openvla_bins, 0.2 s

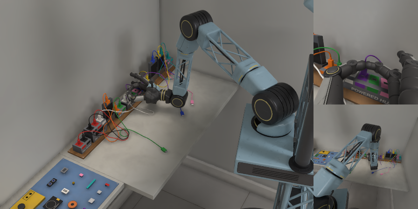R -151 -75 2351, -96 -14 23, 27 -67 69, 0, tips 0 -11 160, 30 96 176, 0 7 162, -30 97 176. Base. Camera 2290, -2 -79 -61

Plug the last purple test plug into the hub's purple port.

128 131 130 128 128 128 0 128 129 127 128 129 128 128 127 127 128 128 128 128 128 128
